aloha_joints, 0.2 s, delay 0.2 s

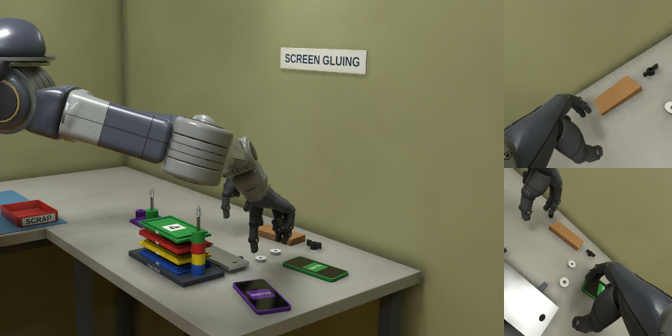R joints 44 76 -101 79 53 -46 42, 612 -200 63, 1 1 -100, 99 15 1, 72, tips 15 3 124, 24 90 125, 7 90 125, -10 40 66, -21 39 59. L joints 0 71 -77 43 36 -62 60, 693 22 71, 0 0 -100, -99 -16 0, 63, tips 15 -8 125, 24 -86 126, 6 -86 125, -10 -40 66, -21 -39 59. Torso joints 583. Base. Camera -225 -1202 500, 60 77 -20, 79 -61 2
[0.005, 1.240, -1.349, 0.745, 0.631, -1.091, 1.046, 0.66, 0.015, -0.008, 0.125, 0.024, -0.086, 0.126, 0.006, -0.086, 0.125, -0.010, -0.040, 0.066, -0.021, -0.039, 0.059, 0.771, 1.321, -1.755, 1.383, 0.923, -0.801, 0.730, 0.75, 0.015, 0.003, 0.124, 0.024, 0.090, 0.125, 0.007, 0.090, 0.125, -0.010, 0.040, 0.066, -0.021, 0.039, 0.059, 0.583, 0.000, 0.000, 0.000]

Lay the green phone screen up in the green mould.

[-0.013, 1.242, -1.346, 0.710, 0.638, -1.078, 1.035, 0.66, 0.015, -0.008, 0.125, 0.024, -0.086, 0.126, 0.006, -0.086, 0.125, -0.010, -0.040, 0.066, -0.022, -0.039, 0.059, 0.764, 1.318, -1.755, 1.359, 0.945, -0.787, 0.699, 0.75, 0.015, 0.003, 0.124, 0.024, 0.090, 0.125, 0.007, 0.090, 0.125, -0.010, 0.040, 0.066, -0.021, 0.039, 0.059, 0.583, 0.036, -0.033, 0.002]
